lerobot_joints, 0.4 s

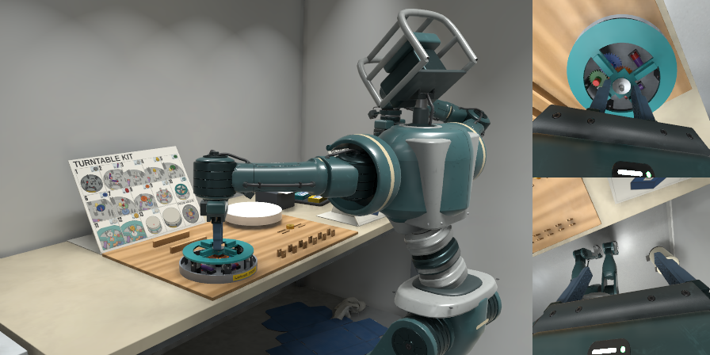R joints 123 73 -91 126 -63 109 -123, 307 -293 263, -1 0 -100, 0 -100 0, 110. L joints 97 68 -102 111 -89 84 89, 419 322 83, 0 0 -100, -73 69 0, 37. Torso joints 384. Base. Camera -626 1130 531, 71 -67 -20, -68 -73 1
{"right_j1.pos": 123.1, "right_j2.pos": 73.4, "right_j3.pos": -91.0, "right_j4.pos": 126.1, "right_j5.pos": -62.7, "right_j6.pos": 108.7, "right_j7.pos": -122.6, "right_grip.pos": 100, "left_j1.pos": 97.3, "left_j2.pos": 67.8, "left_j3.pos": -102.0, "left_j4.pos": 110.5, "left_j5.pos": -89.2, "left_j6.pos": 84.1, "left_j7.pos": 89.1, "left_grip.pos": 33, "t1.pos": 383.5, "forward.pos": 0.0, "left.pos": 0.0, "turn_left.pos": 0.0}

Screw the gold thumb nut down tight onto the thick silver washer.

{"right_j1.pos": 123.1, "right_j2.pos": 73.4, "right_j3.pos": -90.9, "right_j4.pos": 126.2, "right_j5.pos": -62.6, "right_j6.pos": 108.7, "right_j7.pos": -122.6, "right_grip.pos": 100, "left_j1.pos": 97.7, "left_j2.pos": 54.5, "left_j3.pos": -98.4, "left_j4.pos": 107.8, "left_j5.pos": -86.4, "left_j6.pos": 86.4, "left_j7.pos": 103.7, "left_grip.pos": 36, "t1.pos": 383.5, "forward.pos": 0.0, "left.pos": -0.1, "turn_left.pos": 0.0}
